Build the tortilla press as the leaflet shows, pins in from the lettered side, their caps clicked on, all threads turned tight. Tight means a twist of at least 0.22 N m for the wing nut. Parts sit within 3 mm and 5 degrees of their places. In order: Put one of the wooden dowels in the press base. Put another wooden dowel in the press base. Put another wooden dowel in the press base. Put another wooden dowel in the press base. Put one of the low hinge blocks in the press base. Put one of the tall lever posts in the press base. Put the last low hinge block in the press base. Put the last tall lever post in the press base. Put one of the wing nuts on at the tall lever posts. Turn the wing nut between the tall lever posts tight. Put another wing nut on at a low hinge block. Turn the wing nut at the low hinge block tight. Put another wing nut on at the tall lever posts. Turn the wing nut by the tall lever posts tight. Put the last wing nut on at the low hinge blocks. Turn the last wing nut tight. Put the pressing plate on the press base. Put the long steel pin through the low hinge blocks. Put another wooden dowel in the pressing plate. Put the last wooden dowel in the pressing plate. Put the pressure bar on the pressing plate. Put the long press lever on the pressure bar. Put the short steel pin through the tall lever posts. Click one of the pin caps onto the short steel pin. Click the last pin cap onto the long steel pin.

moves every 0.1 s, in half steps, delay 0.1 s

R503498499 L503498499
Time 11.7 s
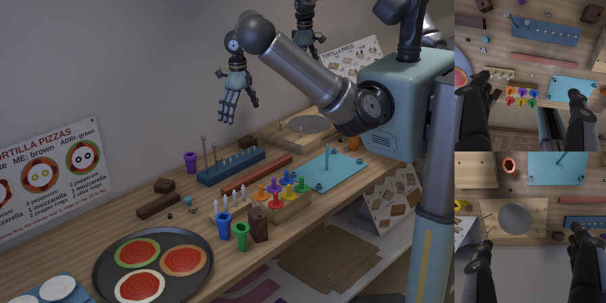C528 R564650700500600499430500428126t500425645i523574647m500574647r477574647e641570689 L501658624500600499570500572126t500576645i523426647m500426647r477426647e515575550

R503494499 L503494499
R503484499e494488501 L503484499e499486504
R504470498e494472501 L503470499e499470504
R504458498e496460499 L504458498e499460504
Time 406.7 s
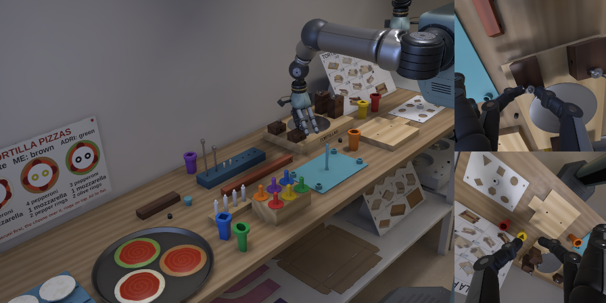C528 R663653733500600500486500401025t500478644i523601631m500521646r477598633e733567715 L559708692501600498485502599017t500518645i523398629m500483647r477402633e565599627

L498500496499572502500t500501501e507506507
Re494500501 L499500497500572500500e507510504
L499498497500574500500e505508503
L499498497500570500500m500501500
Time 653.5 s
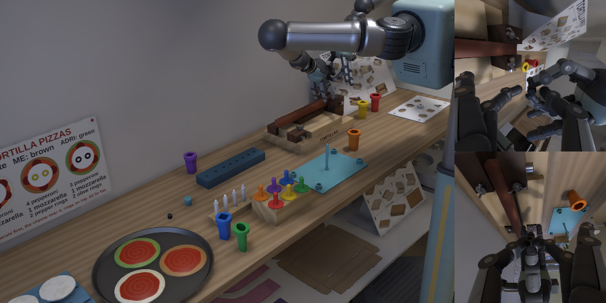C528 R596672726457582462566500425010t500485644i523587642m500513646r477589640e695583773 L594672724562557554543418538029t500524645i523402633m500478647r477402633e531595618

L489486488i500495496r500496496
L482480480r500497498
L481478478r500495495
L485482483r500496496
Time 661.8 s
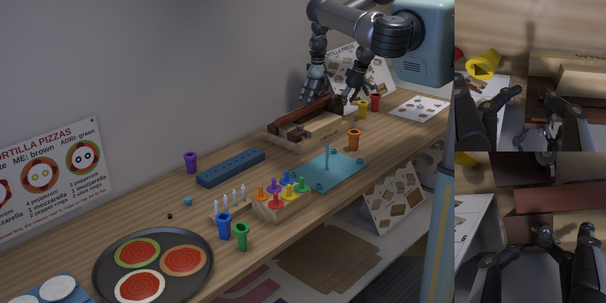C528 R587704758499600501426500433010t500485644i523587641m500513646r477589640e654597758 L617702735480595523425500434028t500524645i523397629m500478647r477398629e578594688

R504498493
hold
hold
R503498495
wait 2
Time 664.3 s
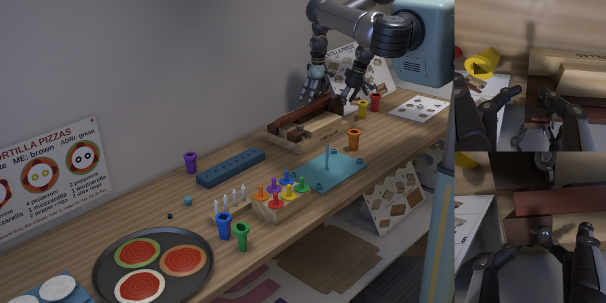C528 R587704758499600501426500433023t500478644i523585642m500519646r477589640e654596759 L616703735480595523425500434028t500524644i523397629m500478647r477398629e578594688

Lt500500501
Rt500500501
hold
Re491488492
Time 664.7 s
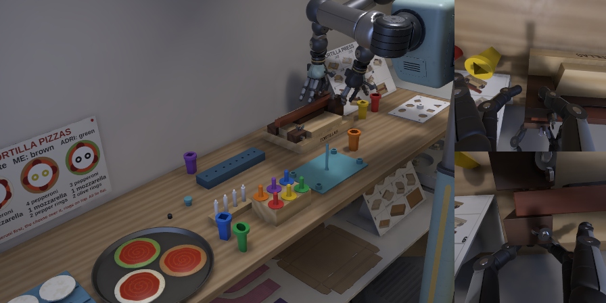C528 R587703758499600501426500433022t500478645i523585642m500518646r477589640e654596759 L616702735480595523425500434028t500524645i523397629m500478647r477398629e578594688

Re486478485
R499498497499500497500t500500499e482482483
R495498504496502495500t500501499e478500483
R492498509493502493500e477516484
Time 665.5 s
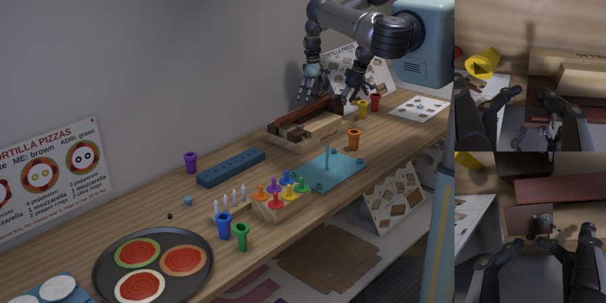C528 R584704761508599492425501434022t500479644i523590640m500519646r477594636e645597751 L616702735480595523425500434028t500524645i523397629m500478647r477398629e578594688

R486498495493500496500i500512490r500507494 Lt500500499
R488500489494500494500i500511491r500507494
R488500489494500494500
R486498488496500495500i500507494r500506494
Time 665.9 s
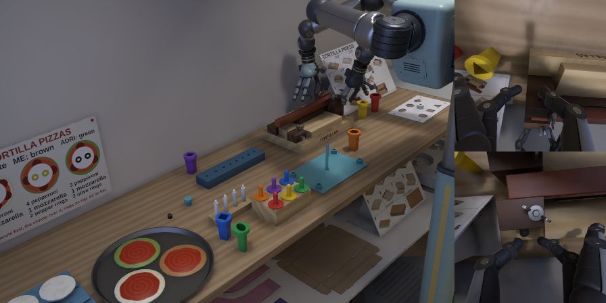C528 R581704760512598487425500434024t500478645i523600632m500520647r477599633e638601744 L616703735480595523425500434028t500524645i523397629m500478647r477398629e578594688

R489500488495500497500i500503497r500504496
R493500488497500498500
R501498491r500504496 Lt500501500
R507498490r500504496
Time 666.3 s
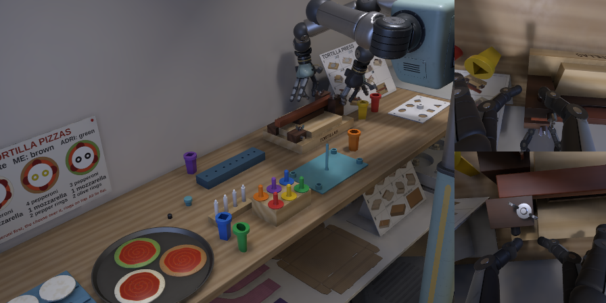C528 R579704758514598485425500433024t500478645i523602629m500520647r477599632e634603739 L616703735480595523425500434028t500523644i523397629m500478647r477398629e578594688

R509498494
R508498496
Lt500500501
R503498495
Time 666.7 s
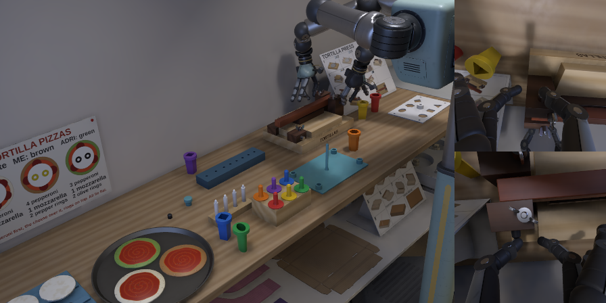C528 R580704757514598485425500434024t500478645i523603629m500520647r477599632e635603740 L616703735480595523425500434028t500524645i523397629m500478647r477398629e578594688

R503498495
Rr500504496
hold
hold
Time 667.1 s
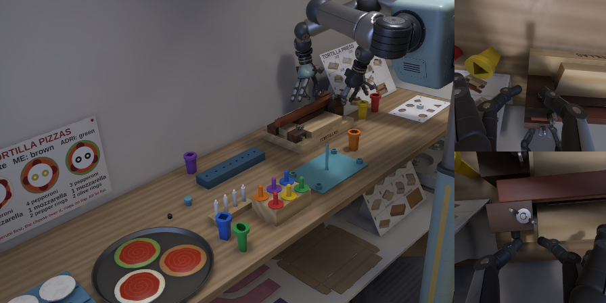C528 R580704757514598485425500434024t500478645i523603629m500520647r477599633e635603740 L616702735480595523425500434028t500523645i523397629m500478647r477398629e578594688

hold
Rr500504496
R505498496 Lt500501500
hold
Rr500504496
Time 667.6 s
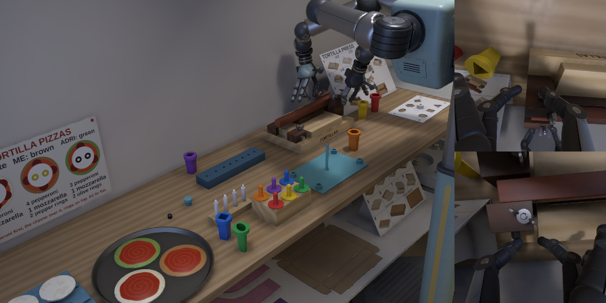C528 R580704757514598485425500433024t500478645i523603629m500520647r477598633e636602740 L616702735480595523425500434028t500524645i523397629m500478647r477398629e578594688

hold
hold
R506498494r500504496
R507498493
hold
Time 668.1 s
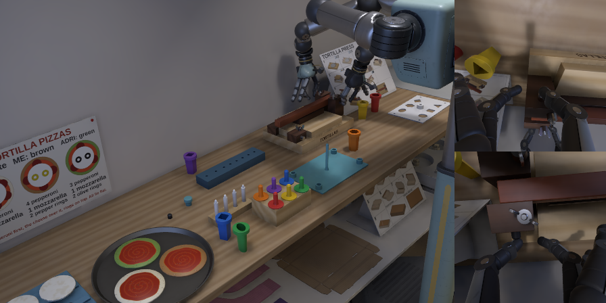C528 R580704757514598485425500433024t500478645i523603629m500520647r477598633e636602741 L616702735480595523425500434028t500524645i523397629m500478647r477398629e578594688

hold
Rr500504496
hold
hold
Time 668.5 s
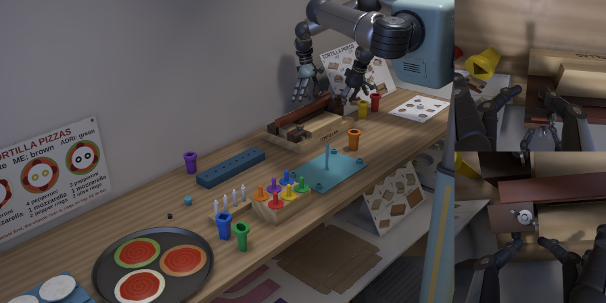C528 R580704757514598485425500433024t500478645i523603629m500520647r477598633e636602741 L616702735480595523425500434029t500524645i523397629m500478647r477398629e578594688

R507500493 L498498503t500500499
R508500491r500504496 L495498504
R508500488 L494498506502500501500
R508500488 Lt500499500
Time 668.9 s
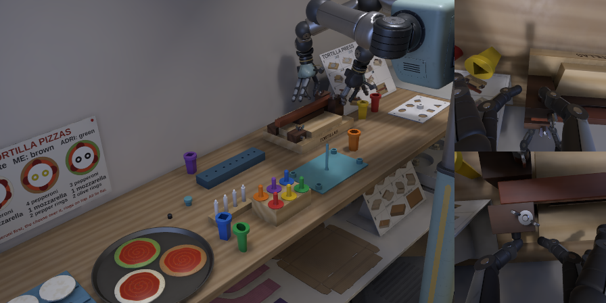C528 R580704757513598486426500433024t500479645i523603629m500520647r477597634e637601742 L616703735480595522425500433028t500524644i523397629m500478647r477398629e578594688

hold
hold
R511502488r500504496 L493496507
R512502486 L490496508t500500501
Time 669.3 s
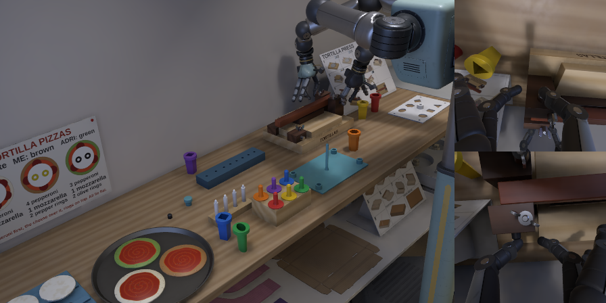C528 R581704757513598486426500433023t500479645i523603629m500520647r477597634e637601742 L616703735480595522426500433028t500524644i523397629m500478647r477398629e578594688

R513502485 L488496511
R514504483 L487496513
R515504481r500504497 L485496514
R516504480 L484496516
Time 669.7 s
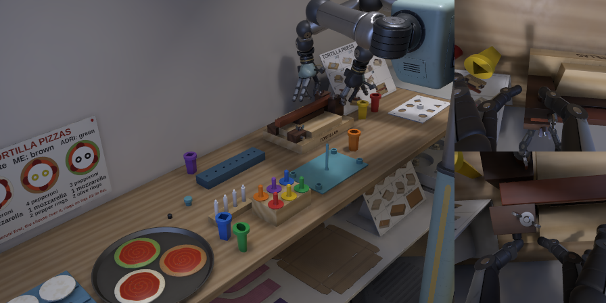C528 R581703757513598486426500433022t500480644i523603629m500520647r477597634e638600744 L616703736481596522426500433028t500524645i523397629m500478647r477398629e578595688

Rt500498501
Rr500504496 L483494515
hold
R515506478t500497501r500504497
Rr500502498
R517506478r500503497 L482494517t500499501
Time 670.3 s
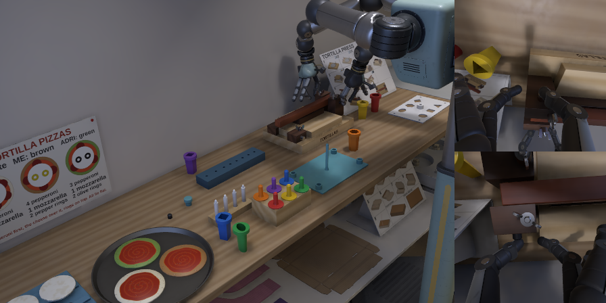C528 R581703757512598487426500432023t500480644i523603629m500520647r477601631e639600744 L616703736481596521426500433028t500524645i523397629m500478647r477398629e578595688

R520506475t500497501 L479494520
R521508473 L478494521
R522508471t500496502 L477492523
R523508470 L476492525t500499500
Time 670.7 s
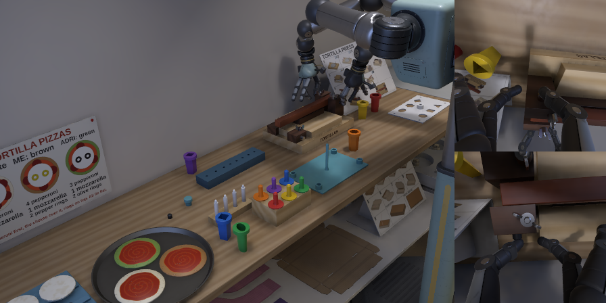C528 R581703757512598487427500432023t500480644i523603629m500520647r477602629e639599745 L616703736481596521426500432028t500524645i523397629m500478647r477398629e578595688

R526508469 L472492527
hold
R524510468t500495502
L473492525506504506500
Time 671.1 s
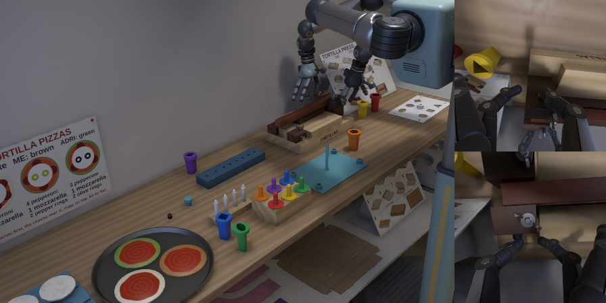C528 R581703757511599488427500432023t500480645i523603629m500520647r477602629e640599746 L616703736481596520427500432029t500524645i523397629m500478647r477398629e577595688

Rt500494501 Lt500498500
R526510469493506493500
R522510471 L475492522
R518508476 L480492518
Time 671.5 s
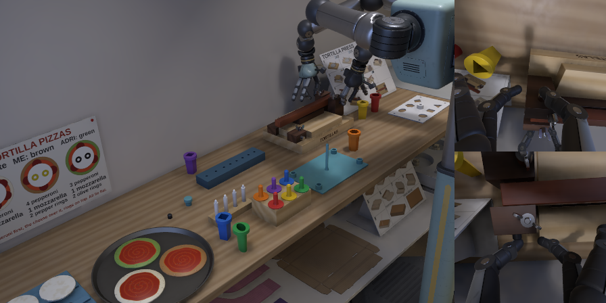C528 R581703757512598487427500432023t500479645i523603629m500520647r477602629e639600745 L616703736481596520427500432029t500524645i523397629m500478647r477398629e578595688

R513506480 L484494513
R510506485 L488496511t500498500
R508506488 L491496506
R506504494 L495496504t500498500
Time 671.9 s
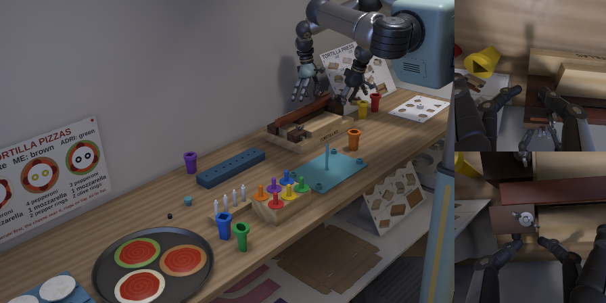C528 R581704757514598486426500432025t500477645i523603629m500520647r477602629e637601742 L616702736480596522426500432028t500524645i523397629m500478647r477398629e578595688

R504502498 L500496500
R500500500 L502498497
R498500503500502500500 L506498494
R500498507502502501500t500498501 L508498491
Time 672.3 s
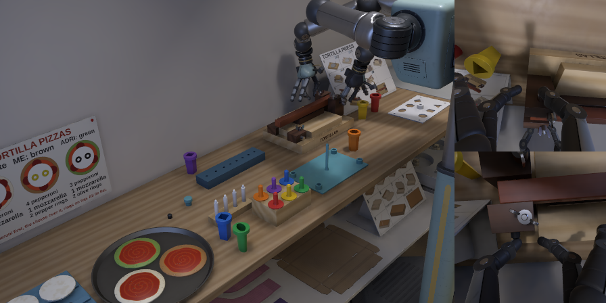C528 R580704758514598485425500433027t500475646i523603629m500520647r477602629e635603739 L617702735479595523426500433027t500522645i523397629m500478647r477398629e578595688

R507498507503502502500t500502500 L511500488
R514498507507500504500t500503499 L511500488t500501500
R520496506506500506500t500503499
R520494506506500506500 L505498496
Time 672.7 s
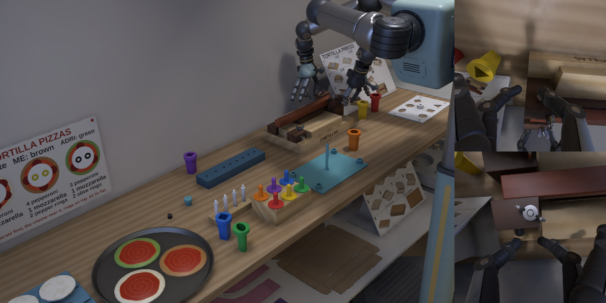C528 R582704760511599488425500434025t500477645i523603629m500520647r477602629e640601745 L618702733479595523425500433027t500523645i523397629m500478647r477398629e578595688

R518496505507500504500 Lt500501500
R515498503507500504500t500501500
R512498496507500507500
R512500489509498508500
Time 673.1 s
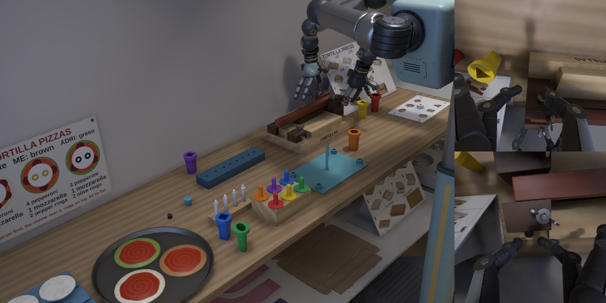C528 R584704761507599493425500434024t500478645i523603629m500520647r477602629e646598752 L618702733479595523425500433028t500523645i523397629m500478647r477398629e578595688

R513500487510498509500
R512500486509500508500
R508498488507500507500
R504498491506500506500
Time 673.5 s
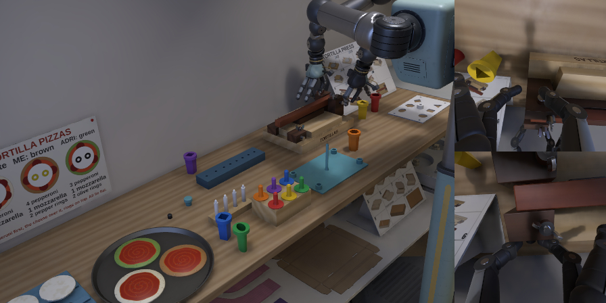C528 R587704759501600499426500433024t500478645i523603629m500520647r477602629e652596757 L618702733479595523425500433028t500524645i523397629m500478647r477398629e578595688

R503498492
hold
hold
hold
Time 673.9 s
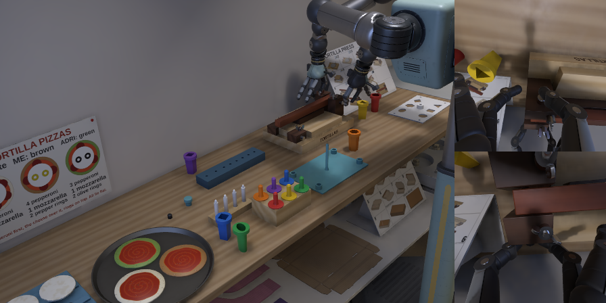C528 R587704758499600501425500433024t500478645i523603629m500520647r477602629e653595758 L618702733479595523425500433028t500524645i523397629m500478647r477398629e578595688

hold
hold
R501498498
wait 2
R499500497t500502500m500498500
Rt500505500m500494500
Rt500505500
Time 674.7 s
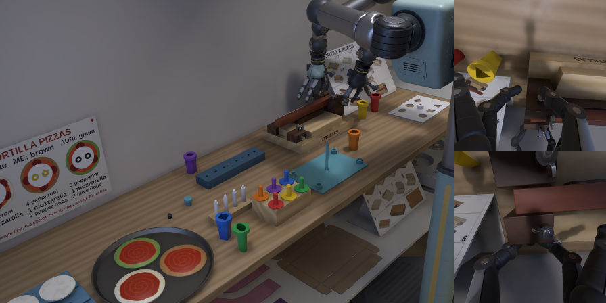C528 R587704758499600500425500433021t500479645i523603629m500518647r477602629e653596758 L618702733479595523425500433028t500524645i523397629m500478647r477398629e578595688

Rt500505500m500494500
Rt500505500m500494500
Rt500505500m500494500
Rt500505498i500499501m500491496r500499501
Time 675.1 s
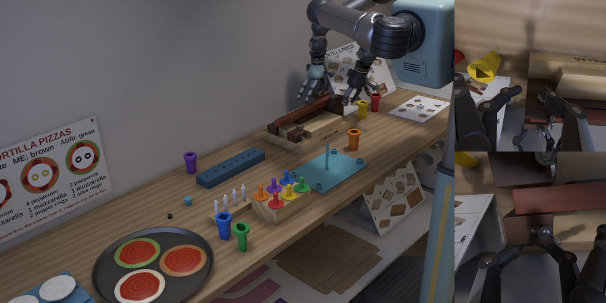C528 R587704758499600500425500433013t500483645i523603629m500514648r477602629e653596758 L618702733479595523425500433028t500524645i523397629m500478647r477398629e578595688

Rt500510495i500494505m500483491r500495505
R501498498t500514493m500477487r500494505
Ri500494505m500479489r500494505
Rt500515494i500494505m500478490r500494505
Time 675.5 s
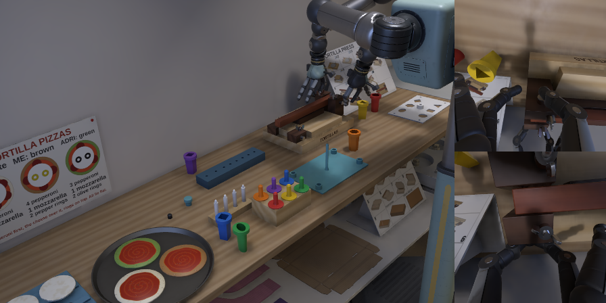C528 R587704758499600500425500433009t500485644i523598633m500512646r477598633e653596758 L618702733479595523425500433028t500524645i523397629m500478647r477398629e578595688

R501496498i500494505r500494505
R500496500t500514494i500493505r500493505
R497496501i500493504m500478489
R497496501
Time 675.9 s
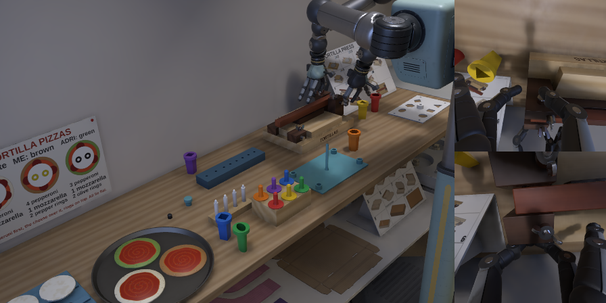C528 R587704759499600500425500433009t500485644i523591639m500512647r477591639e653596758 L618702733479595523425500433028t500524645i523397629m500478647r477398629e578595688

Ri500495503r500497502
Ri500493504r500496502
hold
hold
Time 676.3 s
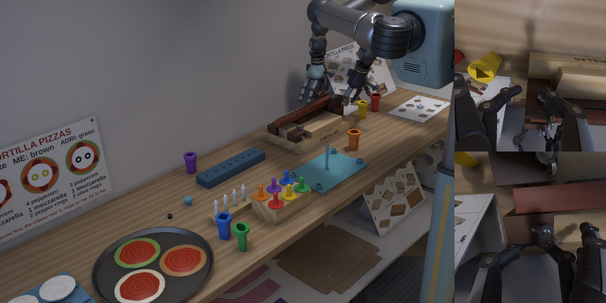C528 R587704759500600500426500433009t500485644i523583643m500512647r477586642e653596757 L618702733479595523425500433028t500524645i523397629m500478647r477398629e578595688

Rt500507497i500501500m500488495r500501500
Rt500499500i500503498m500499500r500502499
Rm500501500
Rr500500499
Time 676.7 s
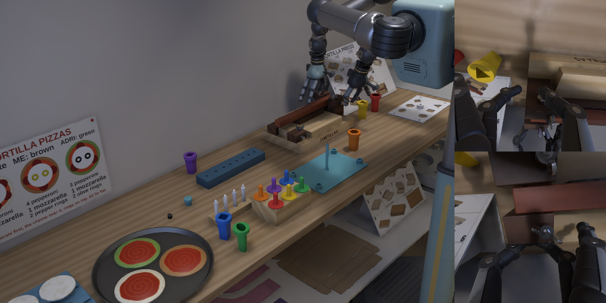C528 R586704759500600500426500433012t500484645i523583643m500514647r477587642e653596757 L618702733479595523425500433028t500524645i523397629m500478647r477398629e578595688

Rt500499500m500500499r500501499
Rm500500499r500501499
Rt500495500i500502499m500505500r500501499
Rt500494500i500509494m500507500r500512493
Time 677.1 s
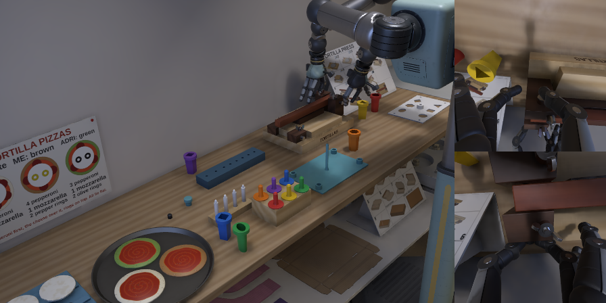C528 R586704759499600500425500433014t500483645i523584642m500515647r477580645e653596757 L618702733479595523425500433028t500524645i523397629m500478647r477398629e578595688

Ri500512492r500520487
Rt500497500i500512492m500503500r500517488
Ri500509494r500509494
Ri500507495r500508494
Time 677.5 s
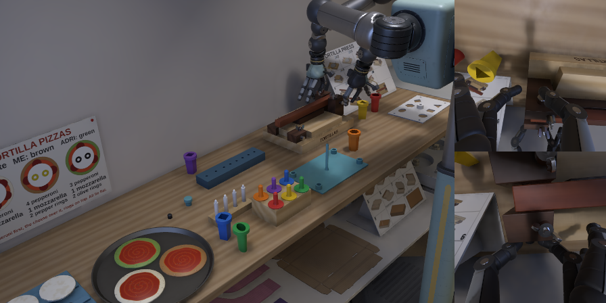C528 R586704759499600501425500433025t500478645i523596634m500521647r477596635e653596758 L618702733479595523425500433028t500524645i523397629m500478647r477398629e578595688

Ri500504496
hold
R499490497i500502498
R501474498i500502498r500501499
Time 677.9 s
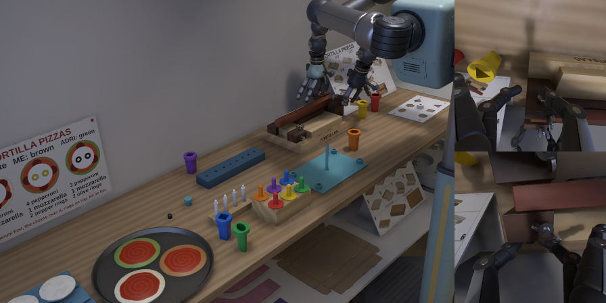C528 R586704759499600500425500433026t500477645i523599632m500521647r477601630e653595757 L618702733479595523425500433028t500524645i523397629m500478647r477398629e578595688

R502462497r500501499
R502462497
R501472496
R499482497i500503498
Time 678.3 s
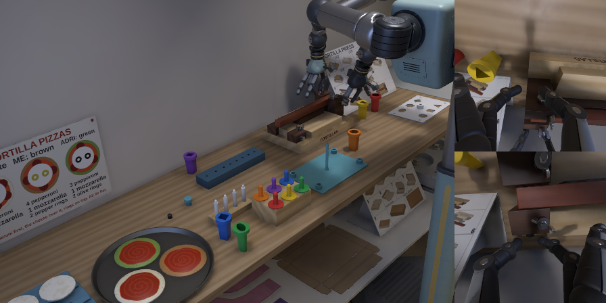C528 R586696759499600501426500433026t500477645i523598633m500521647r477602629e654591758 L618702733479595523425500433028t500524645i523397629m500478647r477398629e578595688

R501492498
R501496498i500504496
hold
hold
